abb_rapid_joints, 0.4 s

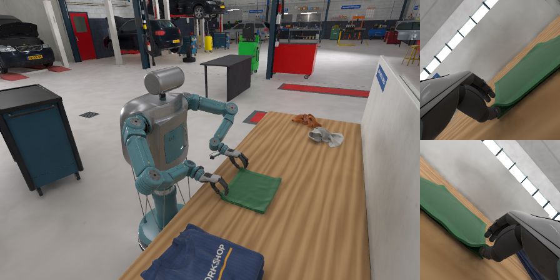R joints 69 39 -105 120 -20 -87 105, 513 -132 834, 57 -1 -82, 82 -2 57, 23, tips 15 28 125, 21 66 125, 4 66 125. L joints 83 36 -121 119 -16 -85 116, 520 133 834, 56 -1 -83, -83 3 -56, 23, tips 15 -28 124, 21 -66 125, 4 -65 125. Torso joints 261. Base. Camera 906 -1002 1623, -42 79 -45, 89 46 -3
T_ROB_R: MoveAbsJ [69.2,38.5,-105.0,120.1,-20.5,-86.8,104.8], vmax, fine, tool0;
T_ROB_R: g_MoveTo 22.9;
T_ROB_R: Set_thumb [15.1,27.9,124.7];
T_ROB_R: Set_index [21.2,65.8,125.4];
T_ROB_R: Set_middle [4.4,65.9,125.3];
T_ROB_L: MoveAbsJ [83.5,35.9,-120.8,119.5,-15.7,-85.2,115.6], vmax, fine, tool0;
T_ROB_L: g_MoveTo 22.7;
T_ROB_L: Set_thumb [14.9,-27.8,124.2];
T_ROB_L: Set_index [20.9,-65.5,125.1];
T_ROB_L: Set_middle [4.0,-65.5,125.3];
Set_torso [261.3];
Set_base [0.0,0.0,0.0];

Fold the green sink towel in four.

T_ROB_R: MoveAbsJ [71.2,39.5,-104.8,124.8,-13.9,-88.7,103.0], vmax, fine, tool0;
T_ROB_R: Set_thumb [14.9,27.9,124.8];
T_ROB_R: Set_index [20.6,65.7,125.7];
T_ROB_R: Set_middle [4.4,65.7,125.2];
T_ROB_L: MoveAbsJ [85.0,37.6,-119.7,124.1,-10.3,-85.2,113.7], vmax, fine, tool0;
T_ROB_L: g_MoveTo 22.4;
T_ROB_L: Set_thumb [14.8,-27.8,124.3];
T_ROB_L: Set_index [21.0,-65.9,125.4];
T_ROB_L: Set_middle [4.1,-65.3,125.4];
Set_base [0.0,0.2,0.0];
